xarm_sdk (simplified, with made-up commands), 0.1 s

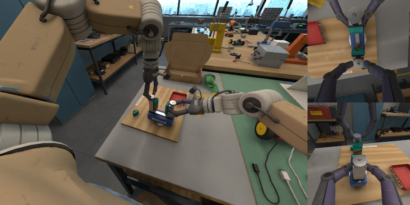R 457 193 134, -7 87 -50, 100 8 0, 23, tips 0 -19 145, 0 20 146. L 440 298 168, 0 0 -100, -99 -13 0, 22, tips 0 19 145, 0 -20 146. Base. Head 34 41. Camera 97 50 499, 62 42 -66, 57 -82 0
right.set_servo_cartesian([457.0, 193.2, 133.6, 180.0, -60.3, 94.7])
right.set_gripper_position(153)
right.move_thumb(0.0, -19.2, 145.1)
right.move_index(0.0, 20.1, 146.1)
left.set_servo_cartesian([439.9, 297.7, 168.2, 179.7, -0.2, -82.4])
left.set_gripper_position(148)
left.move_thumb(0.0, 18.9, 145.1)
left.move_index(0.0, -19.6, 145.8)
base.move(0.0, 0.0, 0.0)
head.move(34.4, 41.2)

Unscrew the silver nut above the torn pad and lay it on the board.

right.set_servo_cartesian([457.2, 192.9, 134.0, 180.1, -60.3, 94.5])
right.set_gripper_position(54)
right.move_thumb(0.0, 15.2, 125.5)
right.move_index(0.0, -29.9, 112.1)
left.set_servo_cartesian([440.3, 297.9, 169.2, 180.0, 0.0, -71.6])
left.set_gripper_position(58)
left.move_thumb(0.0, 15.5, 143.6)
left.move_index(0.0, -14.2, 143.8)
base.move(0.2, 0.0, 0.0)
